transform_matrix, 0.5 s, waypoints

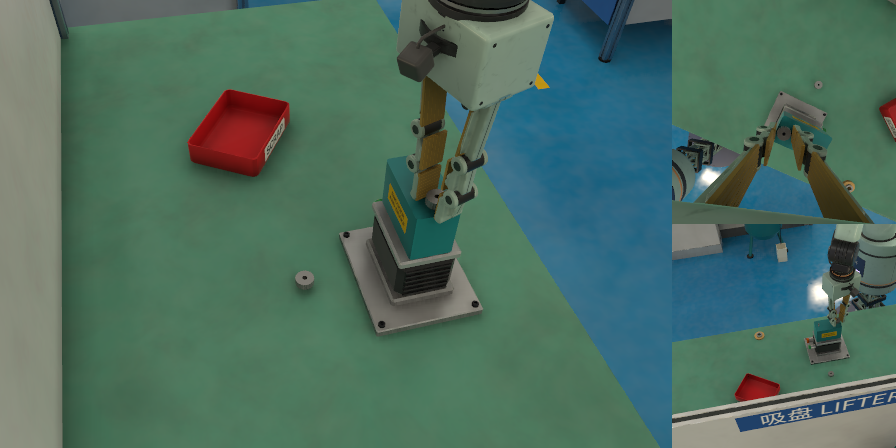R 515 423 202, 0 0 -100, 100 5 0, 32. Base. Camera 102 818 732, 58 -36 -73, -50 -87 3
matrix: -0.054 0.999 -0.001 0.515 0.999 0.054 0.000 0.423 0.000 -0.001 -1.000 0.202; gripper: 0.032
base: 0.000 0.000 0.000

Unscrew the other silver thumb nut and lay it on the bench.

matrix: -0.056 0.998 0.000 0.515 0.998 0.056 0.000 0.423 0.000 0.000 -1.000 0.202; gripper: 0.020
